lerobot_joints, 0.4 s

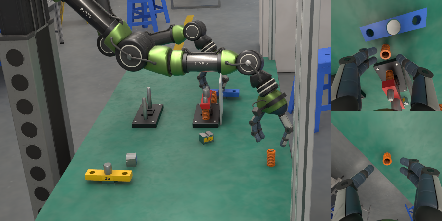R joints 6 39 53 -19 -56 -150, 747 -324 89, 0 0 -100, -86 50 0, 57, tips 0 -38 145, 12 37 146, -12 37 146. L joints -7 2 102 11 -66 164, 536 147 61, -1 0 -100, 93 -38 -1, 41, tips 0 29 145, 12 -29 147, -12 -29 147. Torso joints 669. Base. Camera 717 -1691 794, -18 90 -40, 98 17 -7
{"right_j1.pos": 6.3, "right_j2.pos": 38.7, "right_j3.pos": 52.9, "right_j4.pos": -18.6, "right_j5.pos": -55.6, "right_j6.pos": -150.5, "right_grip.pos": 45, "right_thumb_x.pos": 0.0, "right_thumb_y.pos": -37.8, "right_thumb_z.pos": 145.2, "right_index_x.pos": 11.5, "right_index_y.pos": 36.6, "right_index_z.pos": 146.3, "right_middle_x.pos": -11.5, "right_middle_y.pos": 36.6, "right_middle_z.pos": 146.3, "left_j1.pos": -7.0, "left_j2.pos": 2.1, "left_j3.pos": 102.2, "left_j4.pos": 10.6, "left_j5.pos": -66.0, "left_j6.pos": 163.9, "left_grip.pos": 33, "left_thumb_x.pos": 0.0, "left_thumb_y.pos": 29.5, "left_thumb_z.pos": 145.4, "left_index_x.pos": 11.5, "left_index_y.pos": -29.0, "left_index_z.pos": 146.8, "left_middle_x.pos": -11.5, "left_middle_y.pos": -29.0, "left_middle_z.pos": 146.8, "t1.pos": 669.0, "forward.pos": 0.0, "left.pos": 0.0, "turn_left.pos": 0.0}

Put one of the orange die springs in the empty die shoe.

{"right_j1.pos": 6.3, "right_j2.pos": 38.7, "right_j3.pos": 52.9, "right_j4.pos": -18.6, "right_j5.pos": -55.6, "right_j6.pos": -150.5, "right_grip.pos": 45, "right_thumb_x.pos": 0.0, "right_thumb_y.pos": -38.0, "right_thumb_z.pos": 145.1, "right_index_x.pos": 11.5, "right_index_y.pos": 36.5, "right_index_z.pos": 146.4, "right_middle_x.pos": -11.5, "right_middle_y.pos": 36.5, "right_middle_z.pos": 146.4, "left_j1.pos": -7.1, "left_j2.pos": 1.6, "left_j3.pos": 98.4, "left_j4.pos": 10.7, "left_j5.pos": -61.6, "left_j6.pos": 163.3, "left_grip.pos": 21, "left_thumb_x.pos": 0.0, "left_thumb_y.pos": 21.5, "left_thumb_z.pos": 145.4, "left_index_x.pos": 11.5, "left_index_y.pos": -21.2, "left_index_z.pos": 146.8, "left_middle_x.pos": -11.5, "left_middle_y.pos": -21.2, "left_middle_z.pos": 146.8, "t1.pos": 669.1, "forward.pos": 0.1, "left.pos": -0.2, "turn_left.pos": 0.0}
